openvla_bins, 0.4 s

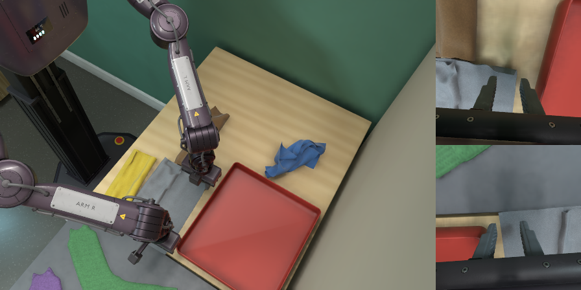R -159 286 1115, -2 48 87, -87 -44 22, 34. L -50 117 1211, -2 48 88, 87 45 -22, 34. Base. Camera 1957, 2 -48 -88

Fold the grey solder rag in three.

128 136 142 128 128 128 78 128 136 142 128 128 128 79 128 128 128
